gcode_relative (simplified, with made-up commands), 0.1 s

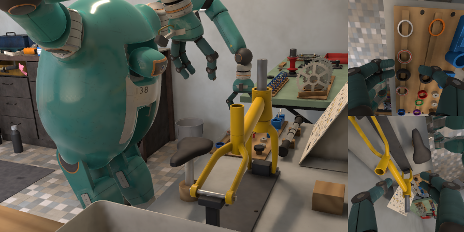R 384 -145 361, 12 33 -94, -94 34 0, 58, tips 0 -38 145, 12 37 147, -12 37 147. L 278 511 60, 0 -1 -100, 100 3 0, 44, tips 0 33 131, 12 -29 130, -12 -29 130. Base. Camera 743 -920 522, -47 83 -30, 88 47 -6

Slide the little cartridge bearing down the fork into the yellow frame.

T1 G91 G1 X0.0 Y0.0 Z0.0 A0.0 B0.0 C0.0 S57.6
T2 G91 G1 X0.2 Y0.6 Z-5.8 A0.0 B0.0 C0.0 S41.9
T2 M100 (thumb) 0.0 4.5 0.4
T2 M100 (index) 0.0 -4.5 0.9
T2 M100 (middle) 0.0 -4.5 0.7
